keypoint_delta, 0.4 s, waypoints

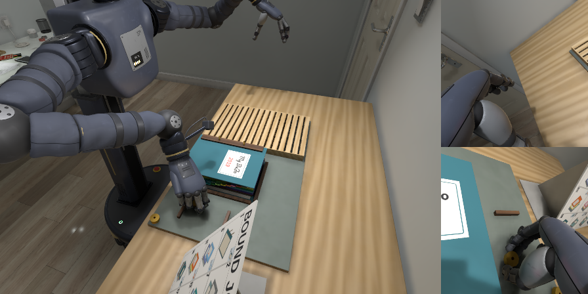R -73 551 414, 0 100 0, 48 0 -88, 21, tips 15 28 124, 24 64 126, 6 64 125, -10 40 66, -21 39 60. L 190 329 1038, 0 100 0, -96 0 29, 96, tips 15 12 123, 21 -106 124, 4 -106 125, -12 -107 122, -28 -104 102. Base. Camera 578, -1 65 76, 100 2 0

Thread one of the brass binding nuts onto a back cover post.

R501500501507500482489500515t503525491i497485495m499487494r500500497l501500497 L500499499
